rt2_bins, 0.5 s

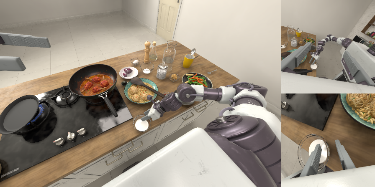R 385 -198 885, 33 52 -79, 61 -75 -24, 43. L 408 66 1381, -28 -94 -18, -96 26 14, 104. Camera 122 -37 1494, 56 -30 -77, -47 -88 0

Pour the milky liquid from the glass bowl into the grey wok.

0 128 128 127 128 128 128 253 128 128 128 128 128 128 0
